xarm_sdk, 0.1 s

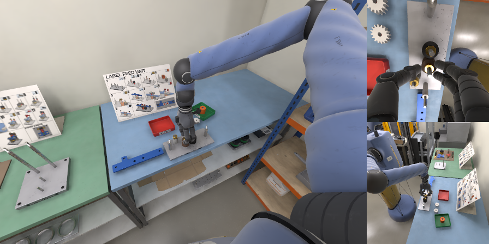R 610 -198 80, -2 0 -100, -99 -13 2, 29, tips 0 -26 177, 15 25 178, -15 25 178. Base. Camera 135 -32 674, 68 -22 -70, -32 -95 0
arm.set_servo_cartesian([609.8, -198.2, 79.8, 178.8, 0.3, -82.3])
arm.set_gripper_position(160)
arm.move_thumb(0.0, -26.4, 176.7)
arm.move_index(15.2, 24.8, 178.1)
arm.move_middle(-15.2, 24.8, 178.0)
base.move(0.0, 0.0, 0.0)

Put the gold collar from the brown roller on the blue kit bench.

arm.set_servo_cartesian([610.0, -198.4, 79.9, 178.8, 0.3, -82.3])
arm.set_gripper_position(85)
arm.move_thumb(0.0, -20.9, 176.7)
arm.move_index(15.2, 19.3, 178.1)
arm.move_middle(-15.2, 20.9, 178.1)
